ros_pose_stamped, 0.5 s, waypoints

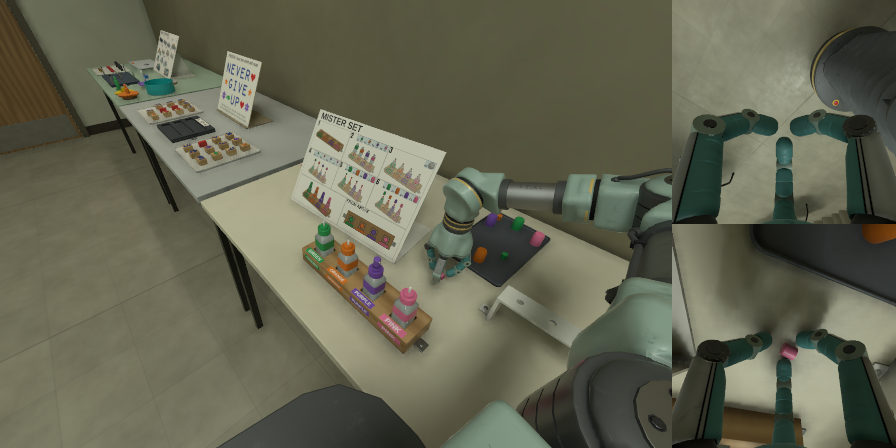R 376 -517 15, 1 -1 -100, -100 8 -1, 31, tips 0 -23 146, 20 11 147, -20 12 147. L 398 286 206, 0 1 -100, -19 -98 0, 15, tips 0 16 132, 14 -8 132, -14 -8 132. Base. Camera 98 -45 571, 66 -40 -64, -52 -86 0
right_pose: {position: {x: 0.3762, y: -0.5172, z: 0.0155}, orientation: {x: -0.678, y: 0.735, z: -0.004, w: 0.000}}
right_gripper: {position: 0.0305}
right_thumb: {thumb_x: 0.0000, thumb_y: -0.0230, thumb_z: 0.1462}
right_index: {index_x: 0.0203, index_y: 0.0115, index_z: 0.1466}
right_middle: {middle_x: -0.0203, middle_y: 0.0117, middle_z: 0.1471}
left_pose: {position: {x: 0.3979, y: 0.2863, z: 0.2062}, orientation: {x: -0.996, y: 0.094, z: 0.001, w: 0.002}}
left_gripper: {position: 0.0152}
left_thumb: {thumb_x: 0.0000, thumb_y: 0.0155, thumb_z: 0.1322}
left_index: {index_x: 0.0138, index_y: -0.0075, index_z: 0.1325}
left_middle: {middle_x: -0.0136, middle_y: -0.0075, middle_z: 0.1324}
base: {forward: 0.0000, left: 0.0000, turn_left: 0.000}

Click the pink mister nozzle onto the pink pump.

right_pose: {position: {x: 0.3762, y: -0.5166, z: 0.0142}, orientation: {x: -0.677, y: 0.736, z: -0.005, w: 0.001}}
right_gripper: {position: 0.0210}
right_thumb: {thumb_x: 0.0000, thumb_y: -0.0190, thumb_z: 0.1462}
right_index: {index_x: 0.0163, index_y: 0.0095, index_z: 0.1466}
right_middle: {middle_x: -0.0158, middle_y: 0.0086, middle_z: 0.1467}
left_pose: {position: {x: 0.3977, y: 0.2864, z: 0.2063}, orientation: {x: -0.996, y: 0.094, z: 0.000, w: 0.002}}
left_gripper: {position: 0.0157}
left_thumb: {thumb_x: 0.0000, thumb_y: 0.0153, thumb_z: 0.1323}
left_index: {index_x: 0.0137, index_y: -0.0074, index_z: 0.1326}
left_middle: {middle_x: -0.0138, middle_y: -0.0077, middle_z: 0.1326}
